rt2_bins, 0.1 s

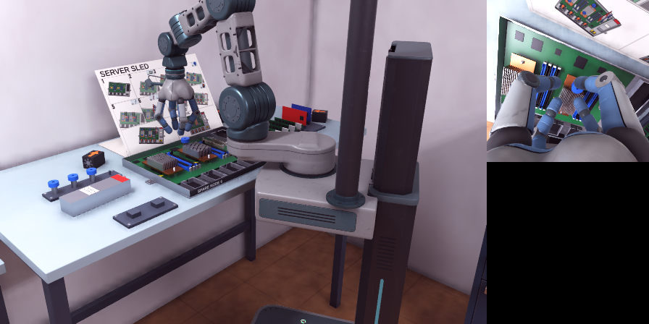R 501 -115 102, 0 0 -100, -75 -67 0, 38, tips 0 -29 157, 28 0 158, 0 28 157, -28 0 157. Base. Camera -149 1161 584, 30 -87 -39, -95 -32 0

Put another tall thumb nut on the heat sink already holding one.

0 135 138 131 128 129 158 194 128 128 128 128 128 128 128 128 128 128 128 128 128 128 128
